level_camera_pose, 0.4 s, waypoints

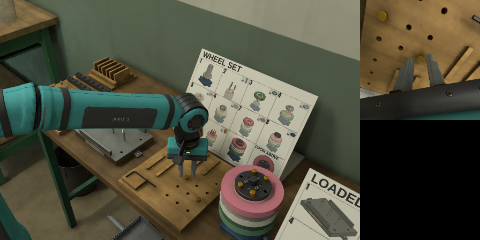R 21 777 724, 0 100 0, -100 0 7, 24. Base. Camera 1644, 0 62 78, 100 0 0
R505694431500600500400500507024 B500500500

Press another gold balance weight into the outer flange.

R505697431
